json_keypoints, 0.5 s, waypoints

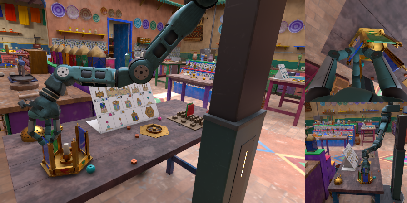R 323 480 126, 2 6 -100, 14 -99 -5, 4, tips 0 -12 153, 8 5 152, -8 4 152. Base. Camera -350 598 466, 70 -65 -29, -66 -75 6
{"arm": {"points": [320.6, 473.4, 245.9, 321.2, 492.0, 126.8, 324.5, 468.3, 125.5], "thumb": [0.0, -12.5, 153.3], "index": [8.2, 4.8, 151.8], "middle": [-7.7, 4.4, 152.1]}, "base": [0.0, 0.0, 0.000]}

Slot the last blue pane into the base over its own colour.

{"arm": {"points": [320.6, 473.3, 245.9, 319.5, 503.9, 127.4, 326.2, 456.4, 124.9], "thumb": [0.0, -21.6, 152.0], "index": [20.9, 11.7, 152.1], "middle": [-20.2, 12.3, 152.2]}}
